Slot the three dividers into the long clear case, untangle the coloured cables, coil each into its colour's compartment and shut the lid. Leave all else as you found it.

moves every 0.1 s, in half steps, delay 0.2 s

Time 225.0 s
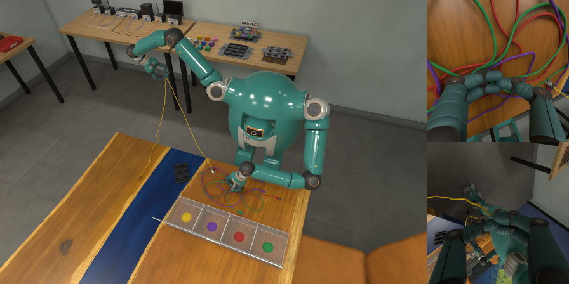C548 R419731590565576503559447560000t500493630i512501631m488502631e445658562 L510812447471594517420466550000t500506628i512499629m488498630e600766424

hold
R494496477492496503500
R487488451482492507500
R479480424473486513500
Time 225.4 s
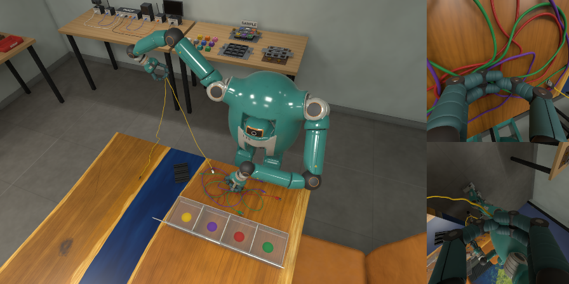C548 R419731588564577502559449562000t500493630i512501631m488502631e446657562 L510812447471594517420466550000t500506628i512499629m488498630e600766424

R475478403465484516500
R473476396462482516500
R472474394462482516500
R470474396462482516500
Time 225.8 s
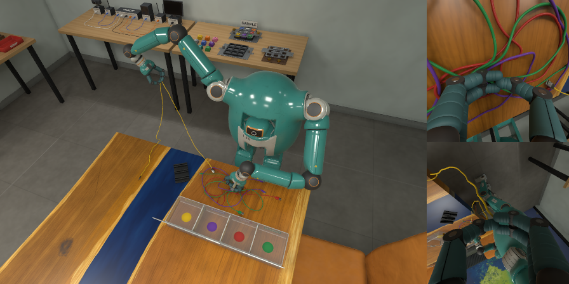C548 R414726568555583490555473579000t500493630i512501631m488502631e451654563 L510812447471594517420466550000t500506628i512499629m488498630e600766425

R472474397462482516500
R476472396459482516500
R480468397461482518500
R486466405465478522500
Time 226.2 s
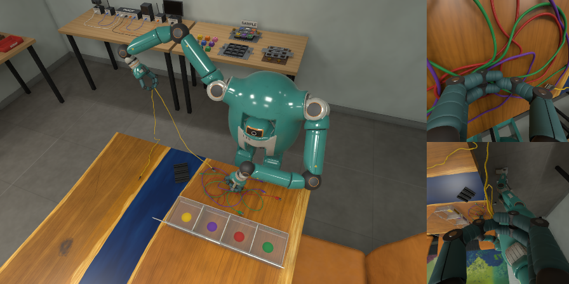C548 R407720545547584474544504590000t500493630i512501631m488502631e452654566 L510812447471594517420466550000t500506628i512499629m488498630e600766425

R490464415468474527500e510506521
R495466431475470534500e511526547
R498470445482468541500e509544562
R499470449485466544500e505548555
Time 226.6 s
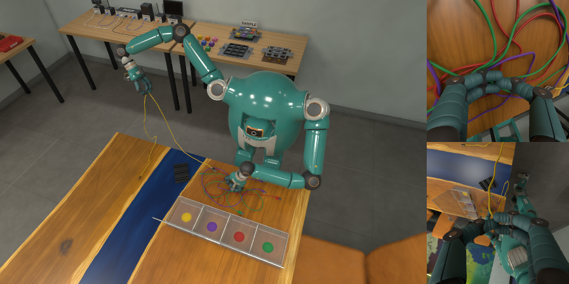C548 R405713526536585463521531593000t500493630i512501631m488502631e453657571 L510812447471594517420466550000t500506628i512499629m488498630e600766425

R502466446484466546500e501544542
R505466446482464547500e500536531
R506466448482464547500e500530523
R508464449484464546500e489538520
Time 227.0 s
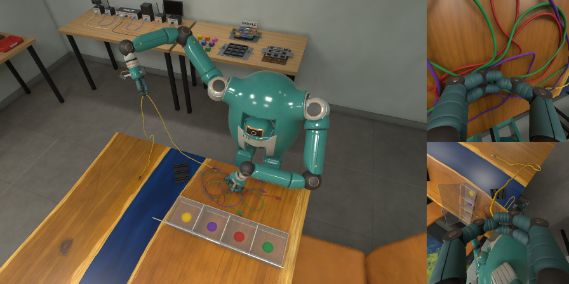C548 R405706514516590459483543589000t500493630i512501631m488502631e454667581 L510812447471594517420466550000t500506628i512499629m488498630e600766425

R508462449484464546500e476554516
R508462449482464547500e468560510
R508462449484464546500e472546503
R508460452484464546500e483526500
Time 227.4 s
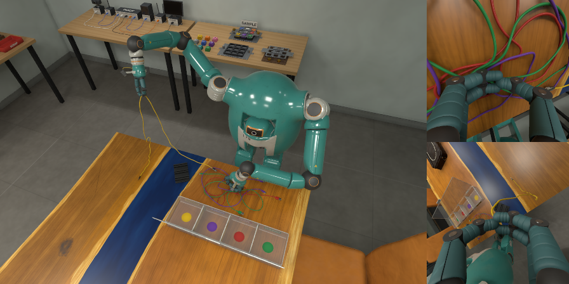C548 R406698502496587450445540573000t500493630i512501631m488502631e450677585 L510812447471594517420466550000t500506628i512499629m488498630e600766425

R508464455484464546500
R507476470489476531500
R503490489
R500498497499498501500
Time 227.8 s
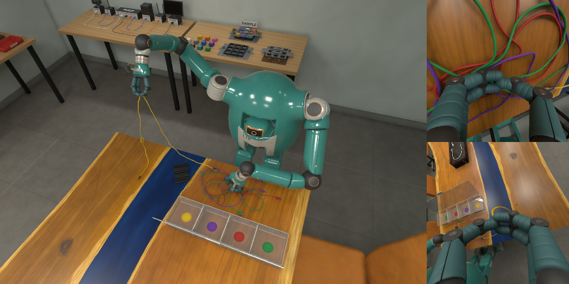C548 R407690493484578440419525554000t500493630i512501631m488502631e447682585 L510812447471594517420466550000t500506628i512499629m488498630e600766425

hold
hold
R505484483493484518500
R509464465488468538500
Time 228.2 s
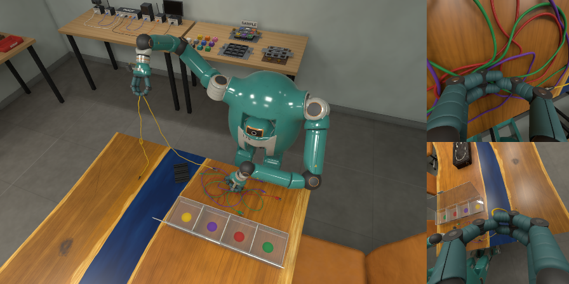C548 R407689493484577439419524553000t500493630i512501631m488502631e447682585 L510812447471594517420466550000t500506628i512499629m488498630e600766425

R512454456484466543500
R515448456481468537500
R519438452476474522500
R522428449472478509500
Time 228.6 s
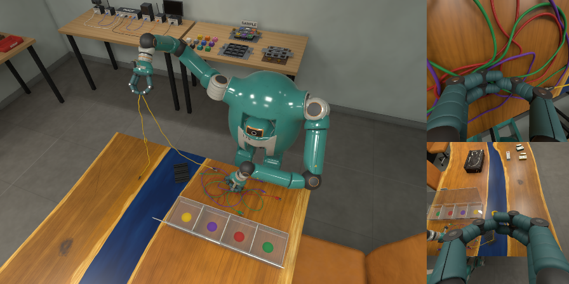C548 R410680484479564426405503530000t500493630i512501631m488502631e444684584 L510812447471594517420466550000t500506628i512499629m488498630e600766425

R525422452472480503500
R528420457473482502500
R531418460473482502500e468500464
R531416460473482502500
